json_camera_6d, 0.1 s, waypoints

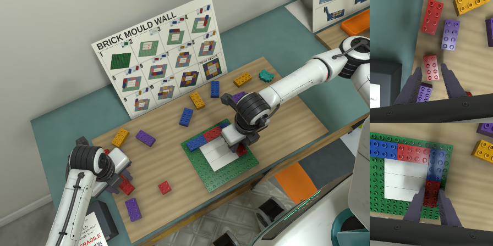R 176 74 825, 6 42 91, 87 -46 15, 30. L -197 190 786, 6 42 90, 66 -69 28, 45. Base. Camera 834, -6 -42 -90
{"right": {"position": [0.176, 0.074, 0.825], "rotation": [-0.485, -0.780, 0.395, 0.872, -0.464, 0.155], "gripper": 0.030}, "left": {"position": [-0.197, 0.190, 0.786], "rotation": [-0.745, -0.583, 0.324, 0.664, -0.694, 0.278], "gripper": 0.045}, "base": [0.000, 0.000, 0.000]}

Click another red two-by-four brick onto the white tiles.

{"right": {"position": [0.177, 0.074, 0.824], "rotation": [-0.485, -0.777, 0.402, 0.872, -0.465, 0.153], "gripper": 0.000}, "left": {"position": [-0.197, 0.196, 0.800], "rotation": [-0.744, -0.584, 0.324, 0.665, -0.692, 0.280], "gripper": 0.045}, "base": [0.000, 0.000, 0.000]}
